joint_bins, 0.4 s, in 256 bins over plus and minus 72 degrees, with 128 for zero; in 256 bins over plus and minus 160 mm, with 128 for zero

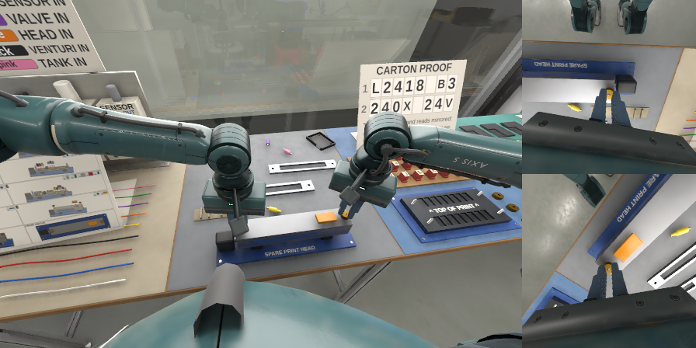R joints 73 65 -78 127 -98 91 97, 354 -247 902, 0 0 -100, 58 81 0, 11. L joints 98 16 -104 110 93 -77 -98, 352 3 902, 0 1 -100, 19 98 1, 10. Torso joints 368. Base. Head -8 45. Camera 108 -10 1298, 70 -10 -71, -14 -99 0

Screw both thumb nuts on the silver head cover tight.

126 127 131 127 129 130 219 25 127 129 129 128 128 127 37 25 127 128 128 128 128 128
